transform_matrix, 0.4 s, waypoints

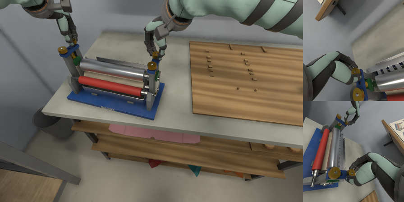R 583 -11 175, 5 -3 -100, 80 60 2, 17, tips 12 24 104, 18 53 105, 3 54 105. L 660 253 175, 0 0 -100, -99 -12 0, 16, tips 14 -25 104, 18 -54 105, 3 -55 105. Base. Head 0 34. Camera 234 1 401, 62 0 -78, 0 -100 0
right matrix: -0.598 0.800 0.049 0.583 0.799 0.600 -0.032 -0.011 -0.055 0.020 -0.998 0.175; gripper: 0.017; thumb: 0.012 0.024 0.104; index: 0.018 0.053 0.105; middle: 0.003 0.054 0.105
left matrix: 0.116 -0.993 0.002 0.660 -0.993 -0.116 0.004 0.253 -0.004 -0.003 -1.000 0.175; gripper: 0.016; thumb: 0.014 -0.025 0.104; index: 0.018 -0.054 0.105; middle: 0.003 -0.055 0.105
base: 0.000 0.000 0.000
head: 0.000 0.601

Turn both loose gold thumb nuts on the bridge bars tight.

right matrix: 0.174 0.985 0.018 0.585 0.983 -0.172 -0.058 -0.011 -0.054 0.028 -0.998 0.176; gripper: 0.002; thumb: 0.014 0.036 0.100; index: 0.017 0.045 0.102; middle: 0.003 0.049 0.103
left matrix: -0.641 -0.768 0.000 0.659 -0.768 0.641 -0.010 0.255 0.007 -0.006 -1.000 0.175; gripper: 0.002; thumb: 0.014 -0.036 0.101; index: 0.018 -0.046 0.102; middle: 0.004 -0.049 0.103
